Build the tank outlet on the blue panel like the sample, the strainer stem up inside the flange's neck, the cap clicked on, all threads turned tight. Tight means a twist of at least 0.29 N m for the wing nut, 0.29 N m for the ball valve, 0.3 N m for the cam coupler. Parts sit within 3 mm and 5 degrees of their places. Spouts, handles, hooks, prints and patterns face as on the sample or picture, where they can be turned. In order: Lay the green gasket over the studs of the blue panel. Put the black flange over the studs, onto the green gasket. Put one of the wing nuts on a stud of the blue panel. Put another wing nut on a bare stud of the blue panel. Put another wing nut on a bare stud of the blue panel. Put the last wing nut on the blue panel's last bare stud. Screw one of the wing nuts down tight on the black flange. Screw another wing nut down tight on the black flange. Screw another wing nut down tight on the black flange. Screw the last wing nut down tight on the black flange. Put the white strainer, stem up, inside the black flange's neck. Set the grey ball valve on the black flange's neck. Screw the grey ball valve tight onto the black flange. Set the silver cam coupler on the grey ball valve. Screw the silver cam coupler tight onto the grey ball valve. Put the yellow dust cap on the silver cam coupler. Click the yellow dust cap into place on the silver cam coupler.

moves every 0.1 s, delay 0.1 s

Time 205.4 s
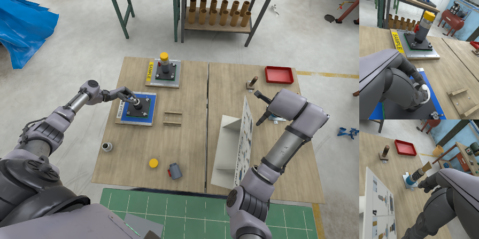C569 R590652314496599488580511559096t515488623i526605624m505606625r484606622l460602603e547632234 L433703361577558471478482404002t515467624i521445626m505455563r488457556l472460551e387627284

L500514500
L500512500
hold
L500503500
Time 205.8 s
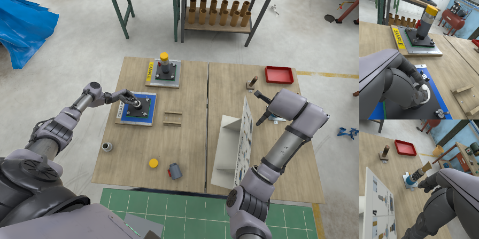C569 R590652314496599488580511559096t515488623i526605624m505606625r484606622l460602603e547632234 L433709361576558471478482404002t515467624i521445626m505455563r488457556l472460551e392629287

L499501500
hold
Lt501491498i499508497
Lt501497499i500503499
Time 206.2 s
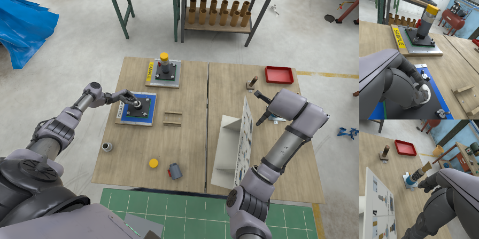C569 R590652314496599488580511559096t515488623i526605624m505606625r484606622l460602603e547632234 L433709361576558471478482404002t516467624i521445626m505455563r488457556l472460551e393629287

Lt500501500i500499500
hold
Lt500501500i500499500
Li500499500
Lt500503500i500497500
Lt500506500i501491499m500501503r500501503l500501502
Lt500509500i501489500m500501506r500503506l501502505
Lt500506500i501492500r500503506l501503506
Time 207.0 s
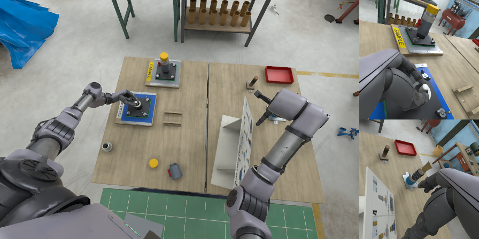C569 R590652314496599488580511559096t515488623i526605624m505606625r484606622l460602603e547632234 L433710361576558471478482404009t516471625i522440626m505455563r488457556l472460551e393629287

Lt499502500m500500506r500502506l500502505
Lt499499500m500500506r500500505l500500504
Ll500500502
Lr500500502
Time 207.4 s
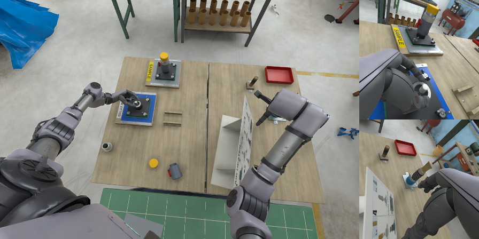C569 R590652314496599488580511559096t515488623i526605624m505606625r484606622l460602603e547632234 L433710361576558471478482404018t515477625i522432626m505456571r489460564l473463558e393629287

L500498500m500500501l500500501
L497492501
L494486502
L492482502
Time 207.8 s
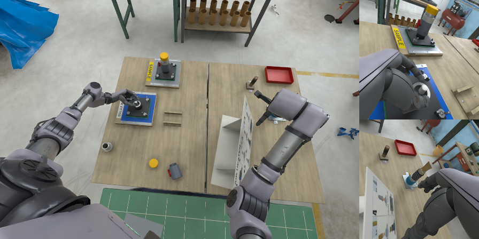C569 R590652314496599488580511559096t515488623i526605624m505606625r484606622l460602603e547632234 L433708361576558471478482404017t515476625i522432626m505456574r489460566l473462559e392629287

L493481503
L496488501
hold
L501500500
